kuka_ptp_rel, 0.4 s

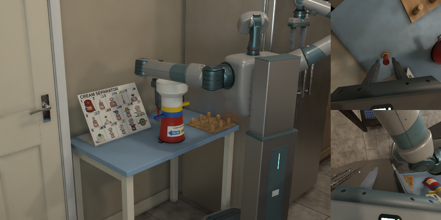R joints 51 135 2 131 154 -108 31, 132 -396 508, 0 0 -100, 0 100 0, 60. L joints 90 27 -100 75 -87 81 -52, 711 176 98, -1 1 -100, -98 18 1, 45. Torso joints 676. Base. Camera -1439 1388 883, 82 -48 -32, -51 -86 0

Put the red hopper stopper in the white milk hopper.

L: PTP_REL {A1 -0.47, A2 -0.15, A3 -0.08, A4 -0.31, A5 -0.26, A6 -0.32, A7 -0.11}
